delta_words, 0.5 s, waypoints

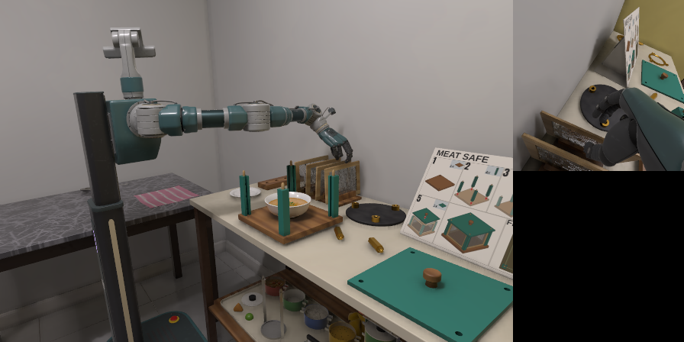R 340 290 1315, 26 95 18, 56 0 -83, 39, tips 15 19 125, 24 74 125, 6 73 126, -10 40 66, -21 39 59. Base. Camera 476, -1 24 97, 100 5 0

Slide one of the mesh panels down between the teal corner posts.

R down 32 close 20t500510499i500492500m500492499r500500500l500500500 B500500500
